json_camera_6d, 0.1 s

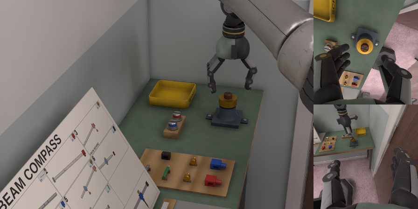R 599 -212 1368, -79 29 54, 37 -47 80, 126, tips 0 -75 145, 23 74 147, 0 74 147, -23 74 147. L 207 -57 1466, 2 88 47, 100 1 -5, 79, tips 0 49 145, 23 -48 147, 0 -48 147, -23 -48 147. Base. Camera 778, -2 -88 -48
{"right": {"position": [0.599, -0.212, 1.368], "rotation": [-0.487, -0.832, -0.264, 0.372, -0.471, 0.800], "gripper": 0.126, "thumb": [0.000, -0.075, 0.145], "index": [0.023, 0.074, 0.147], "middle": [0.000, 0.074, 0.147], "ring": [-0.023, 0.074, 0.147]}, "left": {"position": [0.207, -0.057, 1.466], "rotation": [0.054, -0.474, 0.879, 0.998, 0.012, -0.055], "gripper": 0.079, "thumb": [0.000, 0.049, 0.145], "index": [0.023, -0.048, 0.147], "middle": [0.000, -0.048, 0.147], "ring": [-0.023, -0.048, 0.147]}, "base": [0.000, 0.000, 0.000]}

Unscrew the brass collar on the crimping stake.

{"right": {"position": [0.599, -0.212, 1.368], "rotation": [-0.488, -0.832, -0.263, 0.372, -0.471, 0.800], "gripper": 0.126, "thumb": [0.000, -0.075, 0.145], "index": [0.023, 0.074, 0.147], "middle": [0.000, 0.074, 0.147], "ring": [-0.023, 0.074, 0.147]}, "left": {"position": [0.207, -0.051, 1.475], "rotation": [0.136, -0.471, 0.872, 0.991, 0.052, -0.127], "gripper": 0.074, "thumb": [0.000, 0.045, 0.145], "index": [0.023, -0.044, 0.147], "middle": [0.000, -0.044, 0.147], "ring": [-0.023, -0.044, 0.147]}, "base": [0.000, 0.000, 0.000]}
